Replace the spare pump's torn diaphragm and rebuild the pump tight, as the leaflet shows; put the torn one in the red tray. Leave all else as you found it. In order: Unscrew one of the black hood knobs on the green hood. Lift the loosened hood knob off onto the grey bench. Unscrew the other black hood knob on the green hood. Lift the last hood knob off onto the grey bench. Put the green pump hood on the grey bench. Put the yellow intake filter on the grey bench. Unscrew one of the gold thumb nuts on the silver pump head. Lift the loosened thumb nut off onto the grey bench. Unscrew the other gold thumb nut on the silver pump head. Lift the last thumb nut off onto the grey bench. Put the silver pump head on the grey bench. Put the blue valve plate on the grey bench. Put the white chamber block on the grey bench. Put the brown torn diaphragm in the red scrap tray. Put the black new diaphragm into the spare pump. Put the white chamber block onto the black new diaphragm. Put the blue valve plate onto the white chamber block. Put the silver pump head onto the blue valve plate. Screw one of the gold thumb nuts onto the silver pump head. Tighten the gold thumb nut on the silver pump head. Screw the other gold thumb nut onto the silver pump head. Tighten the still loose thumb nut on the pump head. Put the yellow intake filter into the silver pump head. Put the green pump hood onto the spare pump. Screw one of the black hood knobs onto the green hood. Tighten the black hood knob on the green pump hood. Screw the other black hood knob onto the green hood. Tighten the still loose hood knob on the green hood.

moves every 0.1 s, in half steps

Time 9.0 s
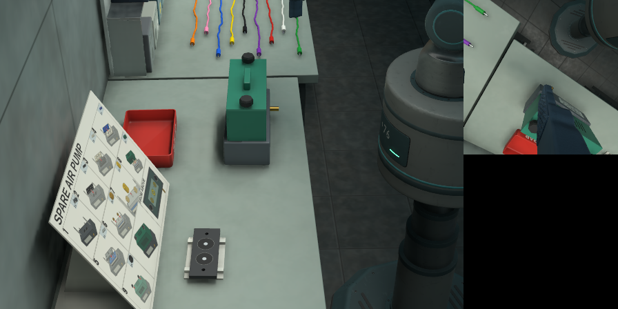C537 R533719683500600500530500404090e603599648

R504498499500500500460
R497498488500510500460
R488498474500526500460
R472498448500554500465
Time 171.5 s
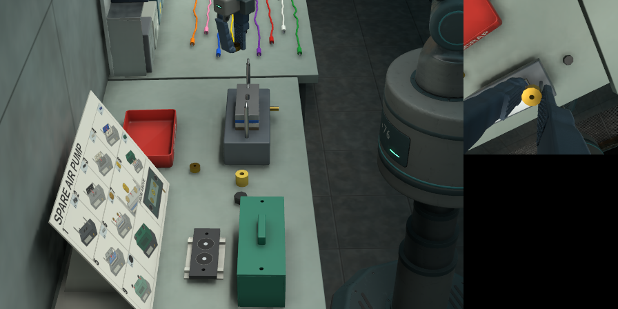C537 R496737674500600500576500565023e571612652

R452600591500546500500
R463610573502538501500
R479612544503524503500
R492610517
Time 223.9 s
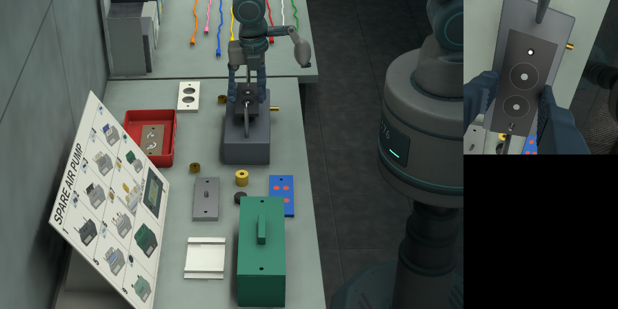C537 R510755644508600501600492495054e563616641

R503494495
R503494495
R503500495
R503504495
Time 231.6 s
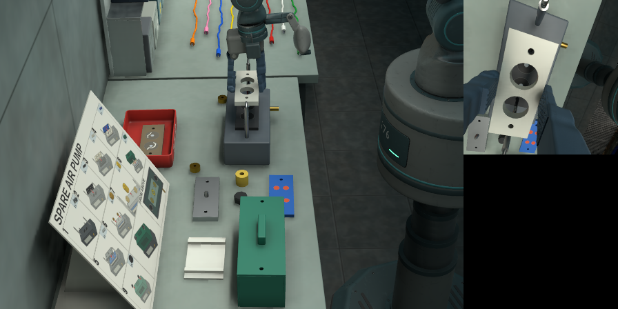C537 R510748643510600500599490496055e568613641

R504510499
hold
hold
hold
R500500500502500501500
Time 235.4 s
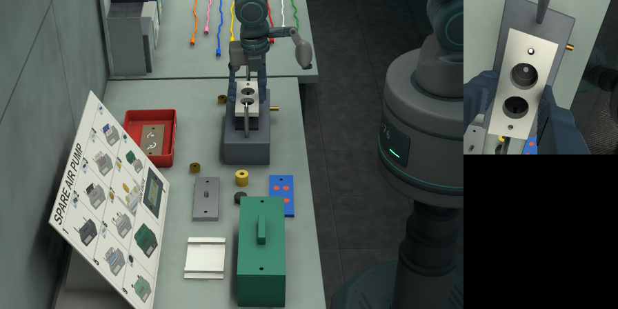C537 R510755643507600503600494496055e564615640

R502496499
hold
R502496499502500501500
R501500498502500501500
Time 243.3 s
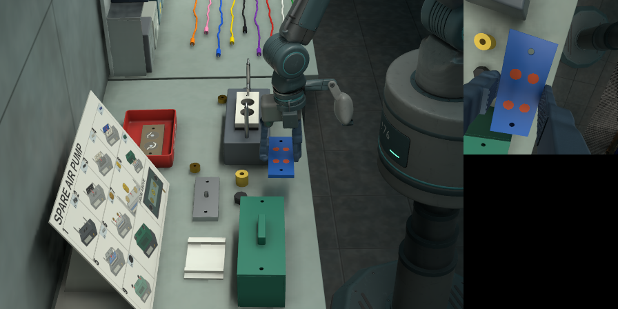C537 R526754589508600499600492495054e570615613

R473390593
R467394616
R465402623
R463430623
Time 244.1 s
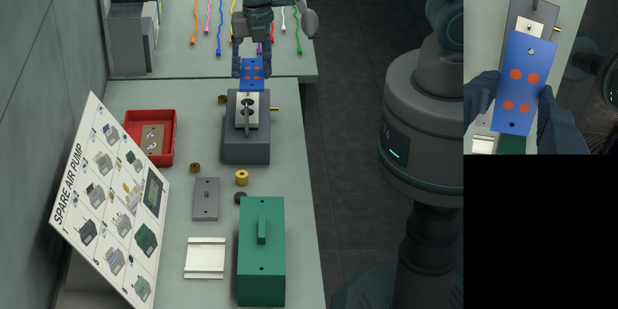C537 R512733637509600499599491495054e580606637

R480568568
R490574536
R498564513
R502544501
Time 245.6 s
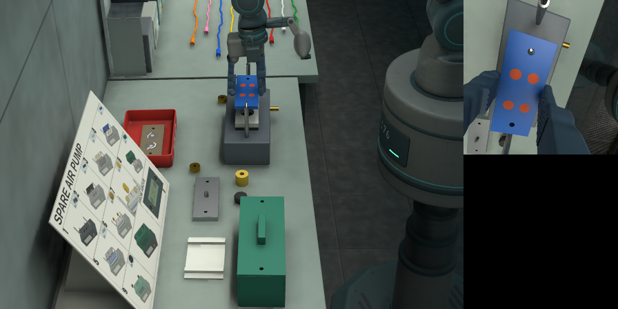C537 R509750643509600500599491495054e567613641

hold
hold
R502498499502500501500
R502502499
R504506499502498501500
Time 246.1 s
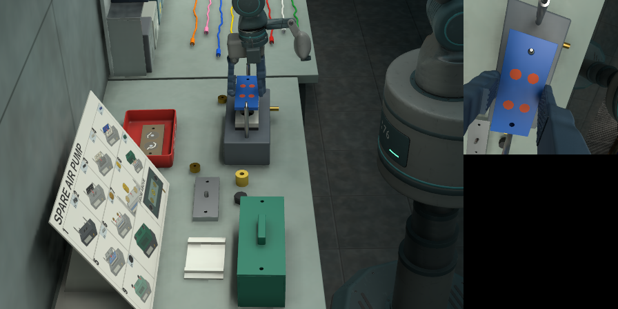C537 R509750643508600501600492495054e566613641

R504510501
hold
hold
hold
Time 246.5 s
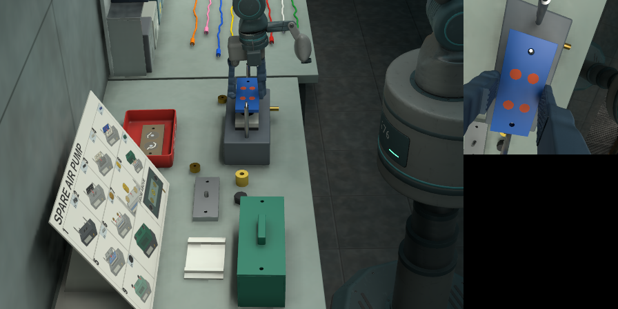C537 R510752643508600501600492496054e566614641

hold
R502506499
R502516499
R502520499
R502514499
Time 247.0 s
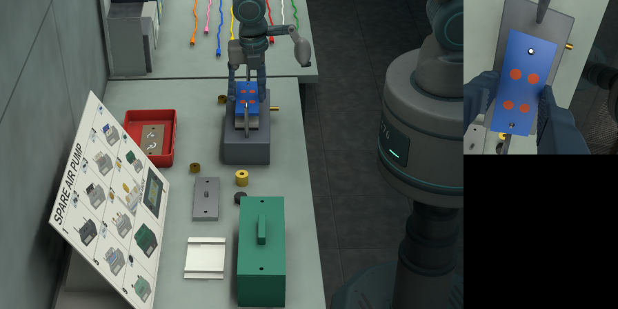C537 R510755643508600501600492496054e564615641

hold
hold
R501498498500502500500
hold
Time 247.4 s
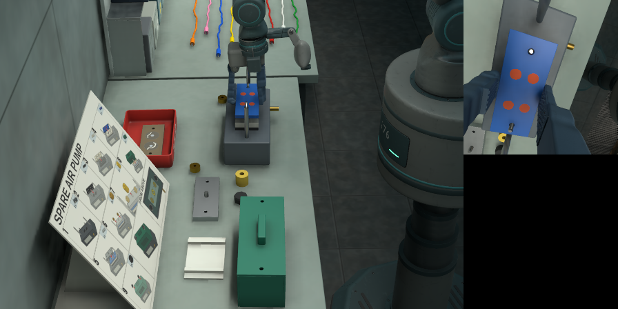C537 R510756643508600501600492495054e563616641

hold
R502508499
R502520499502498501500
R502520499
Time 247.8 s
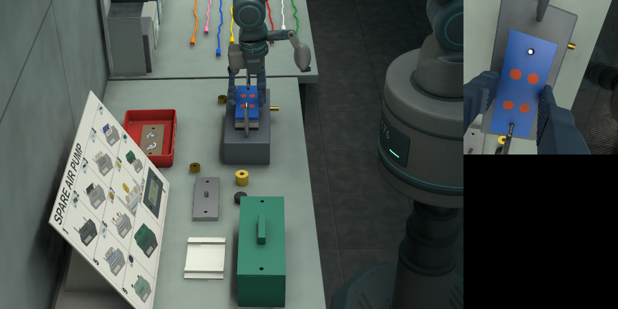C537 R510758643508600502600492495054e561617641

R502510499500500500513
R504502499
hold
R504500499502500501500
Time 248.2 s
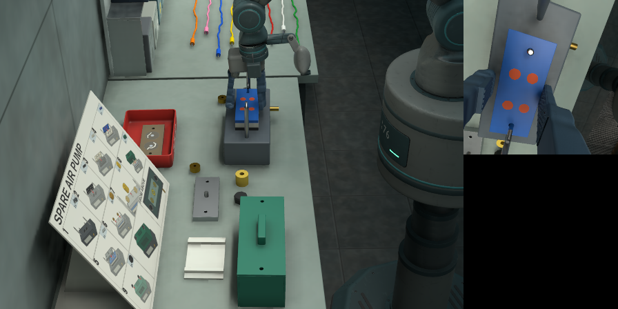C537 R510760643508600501600492495068e560618641

hold
hold
R502496499
hold
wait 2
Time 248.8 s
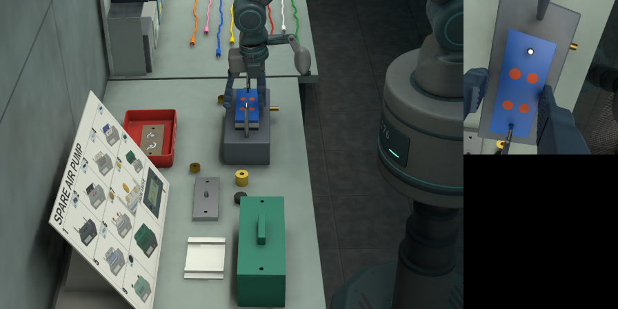C537 R510760643508600502600492495068e560618641

R506478498
R507454496
R502422487
R494402471
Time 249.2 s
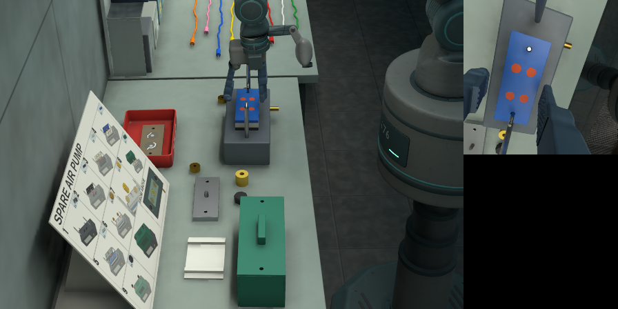C537 R510752642508600502600493495068e566613640

R478398440
R464410411499498498500
R455442390498498499500
R453478382498498499500
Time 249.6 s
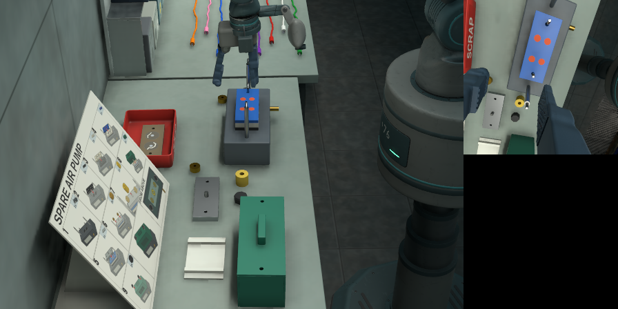C537 R503734626508600502600492496068e572610633

R453528382498498499500
R453566380
R453594380496498501500
R454604384496498501500
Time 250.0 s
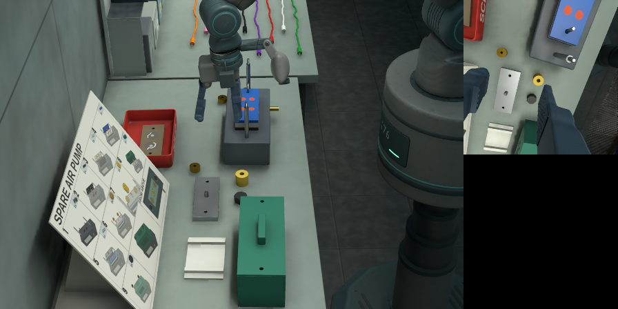C537 R493745602509600501600491497068e559620621

R460608397
R467606416
R480594445
R493576475
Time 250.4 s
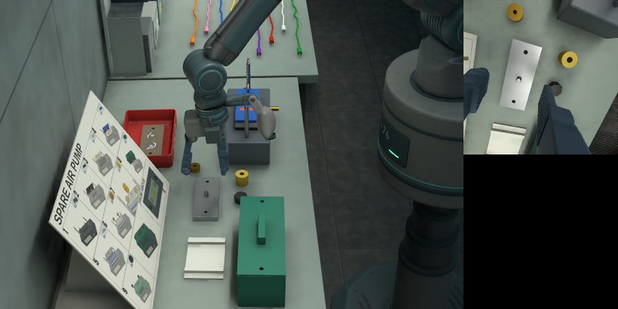C537 R486766584509600501600491498068e546637610

R500552494
R500532500
R501514502498498501500
hold
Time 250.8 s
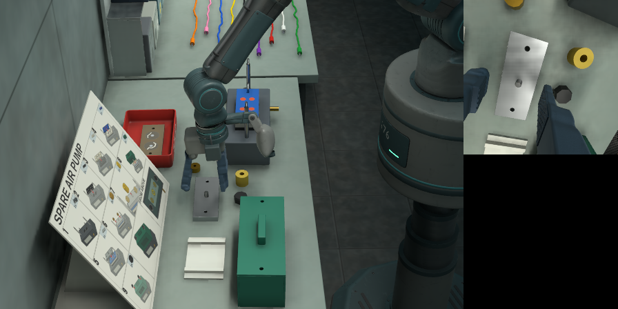C537 R486774583509600500600491498068e543642608

hold
hold
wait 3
R501498504
hold
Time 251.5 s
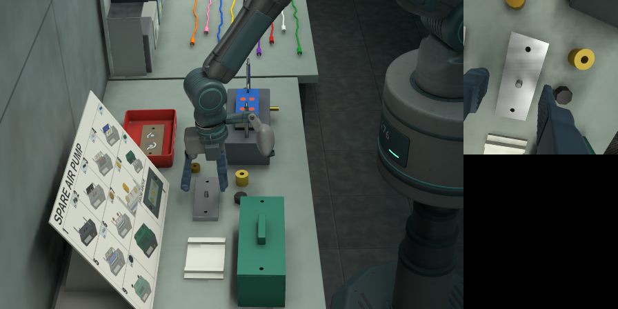C537 R486774584509600500600491499068e543642608

hold
hold
R504518499
R504538499
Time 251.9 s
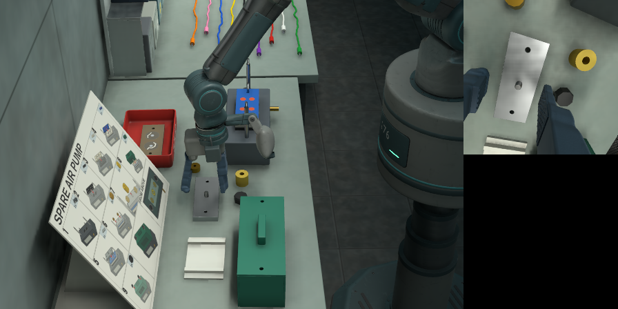C537 R486777583509600500600491499068e543643608

R502544499
R498534501
R498518501
R496506501
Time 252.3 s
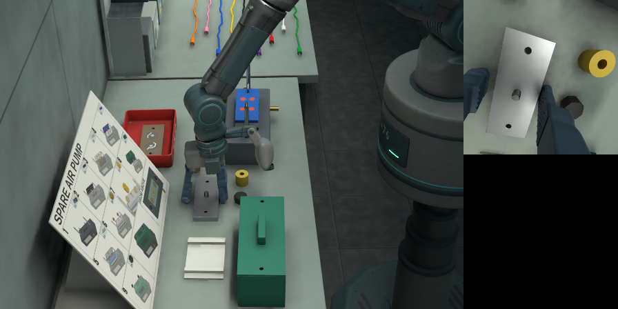C537 R485783583509600500600491499068e540648607

hold
R501500502
hold
R502498501500502500460
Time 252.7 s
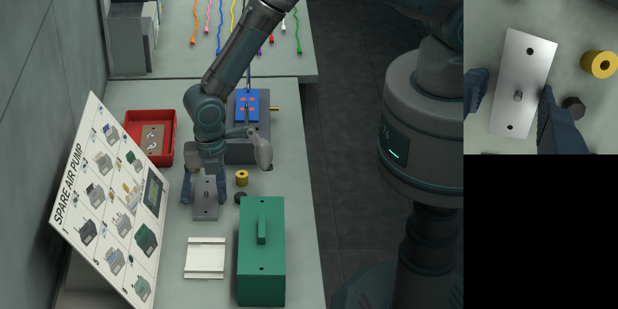C537 R485784583509600500600491499068e539648607

R502496501500502500460
R502496501500500500460
hold
R500498500500500500460
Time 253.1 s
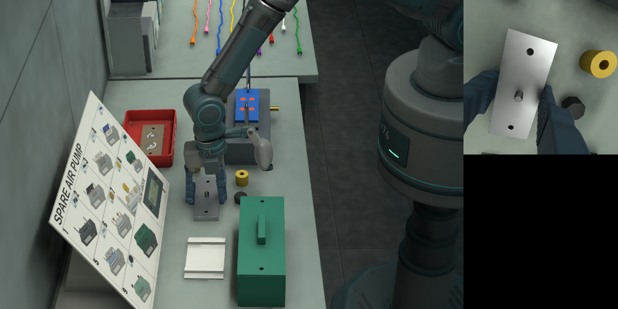C537 R485783583509600500600491498055e539648607

R500498500500500500490
R502498499500500500490
R502498501500500500490
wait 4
R502476501
R502448501
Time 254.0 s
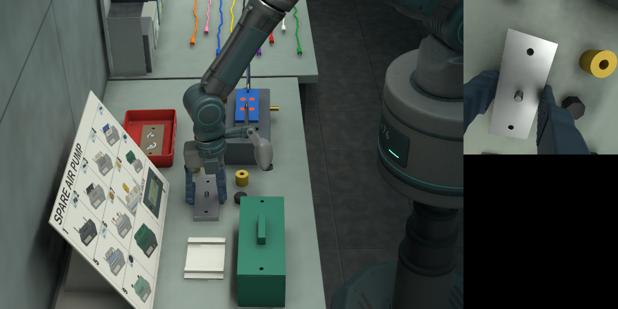C537 R485783583509600500600491498055e540648607

R501414502
R504390505
R512380528
R524380555
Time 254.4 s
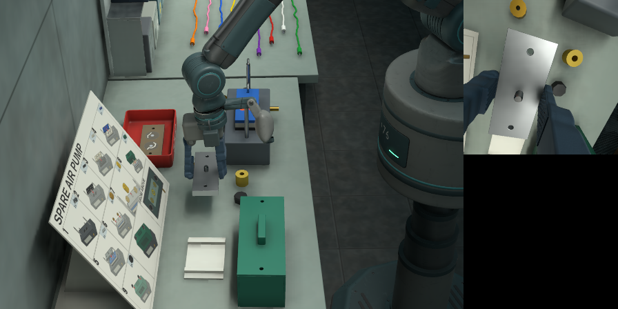C537 R486762585509600500600491498055e548635611

R536382587
R546384609500502500500
R552398622
R555418626502502499500
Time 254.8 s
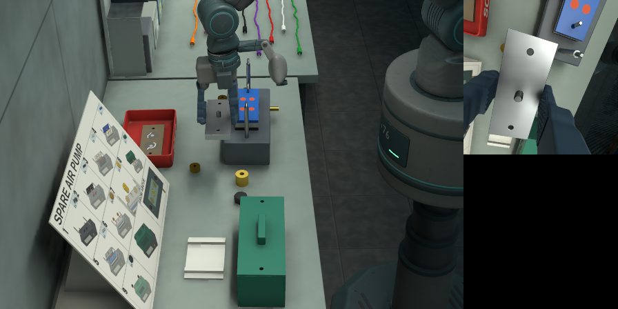C537 R494740606508600499600492497055e563617625

R553450624502502499500
R552478622502504499500
R551496618
R546504609
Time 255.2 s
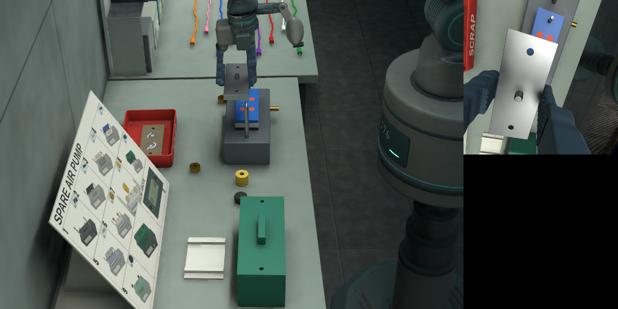C537 R505734631508600499600492495055e574609636

R536524579
R522548548
R510562520
R504560507
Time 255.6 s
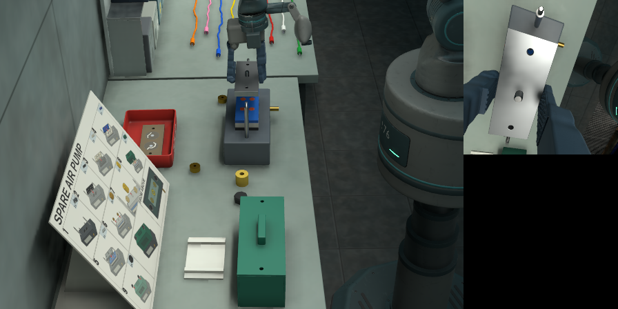C537 R510742643509600500599491495055e571610641

R502542501
R504524499
R504508499
hold
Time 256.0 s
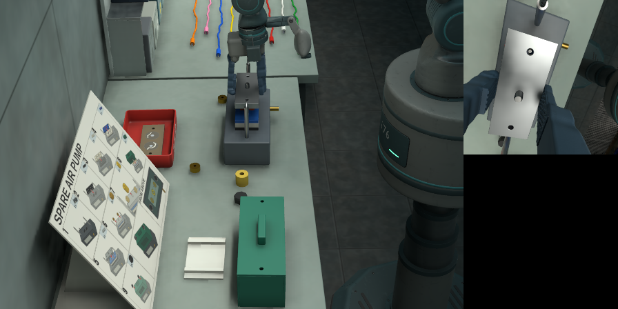C537 R510749644509600500599491495055e567613641

R501496498500502500500
hold
hold
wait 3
R503496497
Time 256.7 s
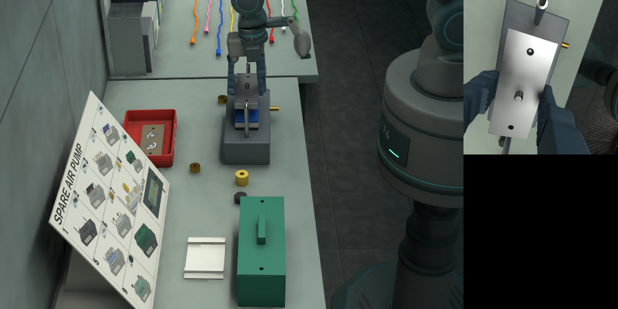C537 R510750643509600500599491494055e567613641

hold
hold
hold
R502498499502500501500
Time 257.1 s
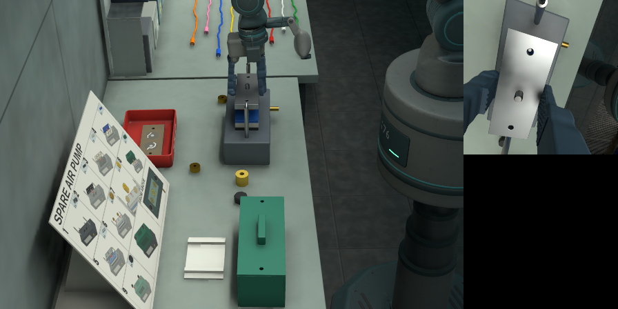C537 R510750643509600500599491494055e567613641

R502500501
R502504499
R502508499500498500500
hold
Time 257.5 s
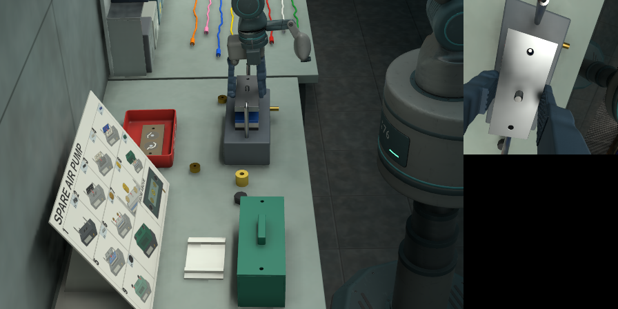C537 R510752643509600501599491495055e566614641

hold
hold
hold
R504506499
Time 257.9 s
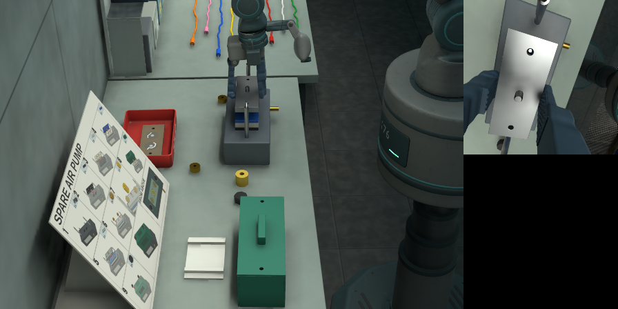C537 R510752643509600501599491495055e565614641

R504516499
R502518499
R502512499
hold
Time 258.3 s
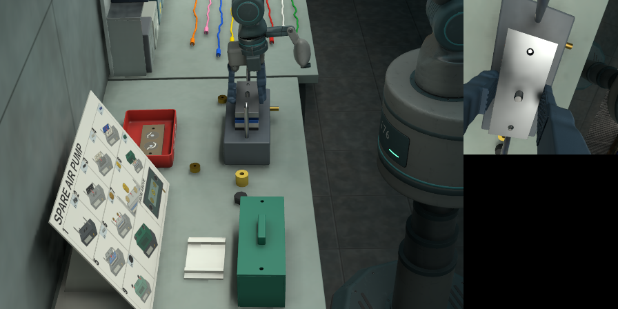C537 R510756643509600501599491495055e563616641

hold
R502496499
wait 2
R502500499
R502504499
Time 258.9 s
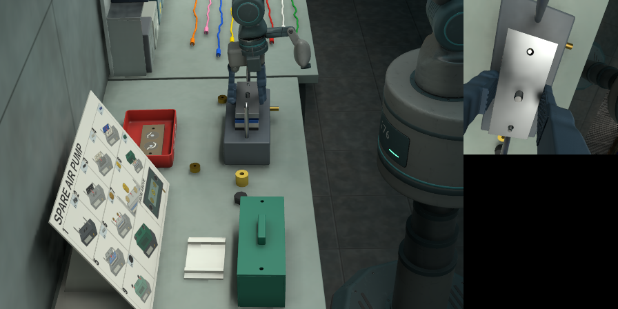C537 R510756643509600501599491495055e562616641

R502504499
R501504498500500500512
hold
hold
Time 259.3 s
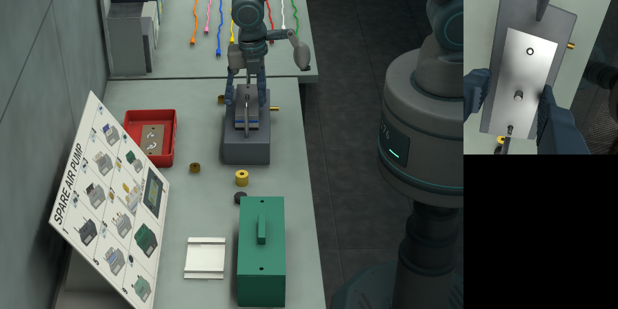C537 R510757643509600501599491495067e561617641

hold
hold
hold
R506476500
R508450500501500502468
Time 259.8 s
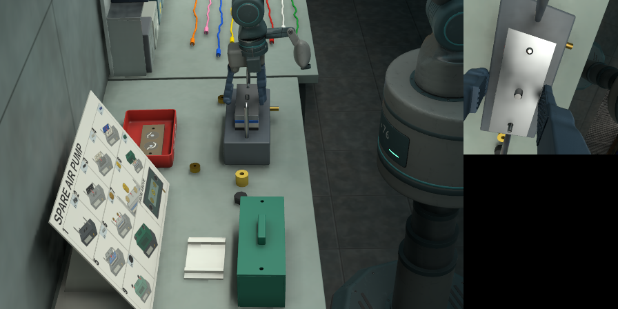C537 R510755643509600501599491495067e562616641

R506418505
R500400513500496500500
R483398540501486502500
R467412572501476504500
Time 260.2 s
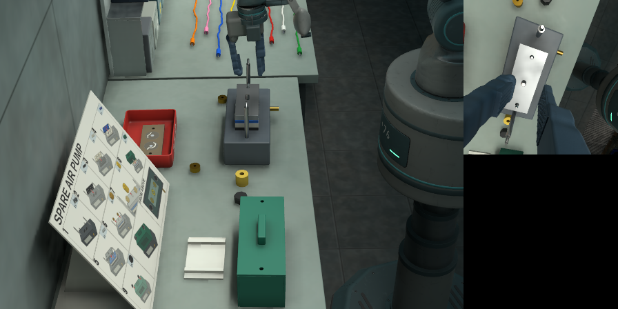C537 R508735649507600502600493502035e574609642

R456446598499470504500
R449484613497464505500
R445534620498462507500
R447572618500464506500
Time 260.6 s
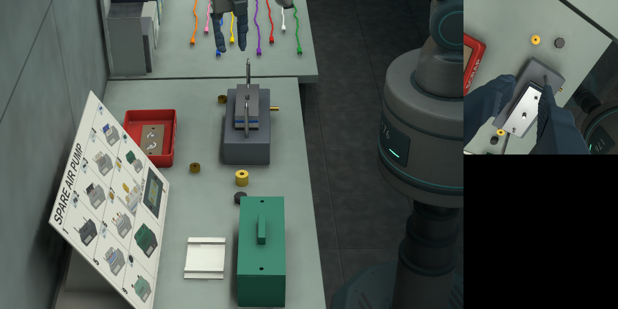C537 R497735672503600501596497527035e571612651

R454598605500468506500
R464608585500472506500
R480612552502482506500
R492608523501492504500
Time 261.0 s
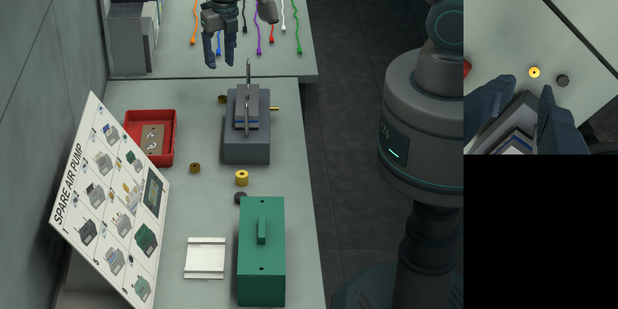C537 R490758687500600500591500542035e556625663

R499596504
R502580501
R504554499
R504532499
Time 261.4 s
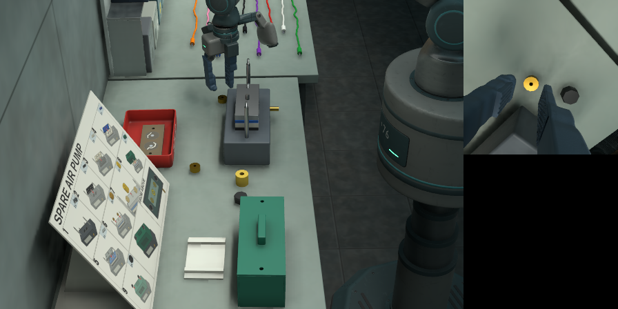C537 R490773688500600500591500542035e548634667

R501512498
hold
hold
hold
R502518499
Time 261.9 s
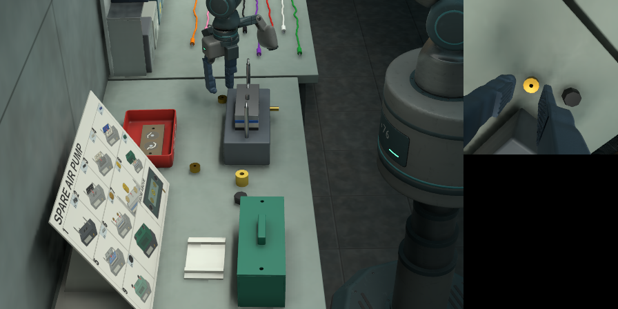C537 R490774688500600500591500542035e547635667

R504538499500498500500
R502544499
R499532498
R499518496
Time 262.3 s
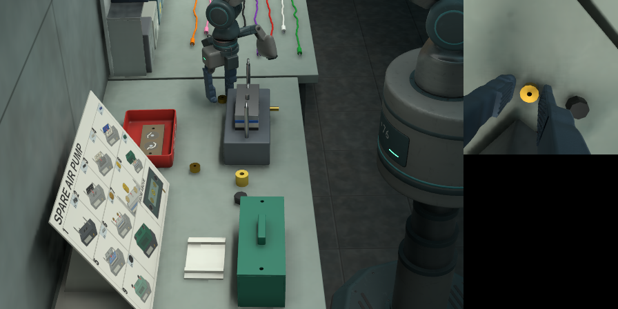C537 R490782688500600500590500543035e544641668

R498508494
hold
hold
hold
R502498499500500500464
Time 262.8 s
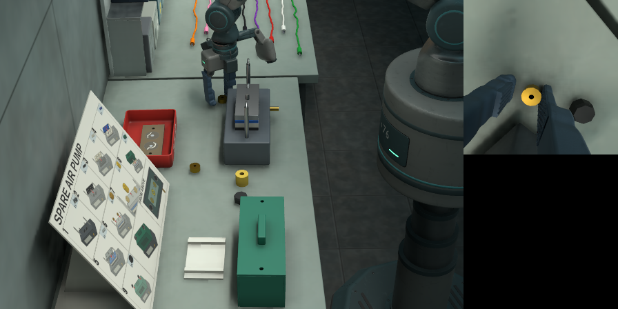C537 R489783687500600500590500543035e543642668

hold
hold
hold
hold
